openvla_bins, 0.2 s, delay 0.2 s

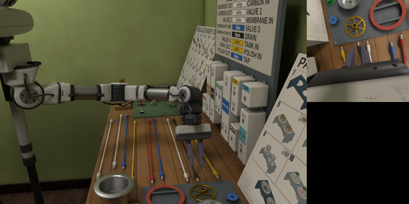R 139 196 834, 8 98 -20, -100 7 -5, 20. Base. Camera 505, -4 -95 -31

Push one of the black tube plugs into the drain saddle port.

128 133 129 128 128 128 46 128 128 128
